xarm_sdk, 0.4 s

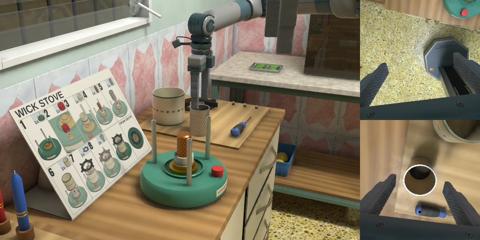R 573 -337 983, 0 0 -100, -31 -95 0, 93. L 435 273 1319, 0 0 -100, 0 -100 0, 128. Base. Camera 563 993 1455, 6 -92 -38, -100 -6 0
right.set_servo_cartesian([573.1, -337.4, 982.7, -179.9, 0.0, -18.1])
right.set_gripper_position(614)
left.set_servo_cartesian([435.4, 272.8, 1318.7, -179.9, 0.1, 0.0])
left.set_gripper_position(850)
base.move(0.0, 0.0, 0.0)

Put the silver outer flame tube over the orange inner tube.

right.set_servo_cartesian([572.5, -337.7, 952.5, -180.0, 0.0, -18.1])
left.set_servo_cartesian([435.6, 272.9, 1318.6, -180.0, 0.1, 0.0])
base.move(-0.1, 0.0, 0.0)
